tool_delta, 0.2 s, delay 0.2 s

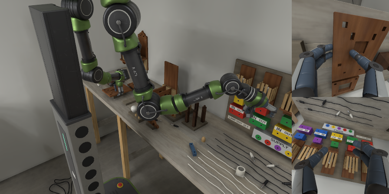R 493 555 801, 53 79 30, -73 24 64, 63, tips 0 -41 145, 12 39 146, -12 39 146. L -252 854 1582, -15 96 22, -56 -27 78, 40, tips 0 32 145, 12 -25 146, -12 -26 146. Base. Camera 1711, -1 50 87, 100 3 0

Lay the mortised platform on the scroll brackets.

R500500500500500500501t500500501i500501501m500501501 L497497493500500500485t500473491i500519494m500520494 B500500500
